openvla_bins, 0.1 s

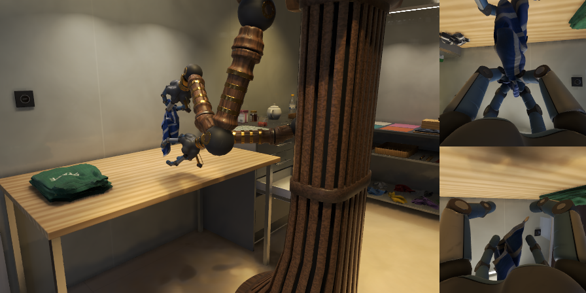R -252 29 1627, -82 26 52, -57 -53 -63, 103, tips 0 -62 179, 61 0 179, 0 61 179, -61 0 179. L -253 -207 1580, -48 41 77, -33 73 -59, 8, tips 0 14 174, 13 0 172, 0 -14 172, -9 4 171. Base. Camera 1319, 0 -98 -22

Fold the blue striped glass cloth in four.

127 127 129 128 128 128 146 128 128 128 128 128 128 128 128 128 128 128 128 128 128 128 128 128 128 0 128 128 128 128 128 128 128 128 128 128 128 128 128 128 128
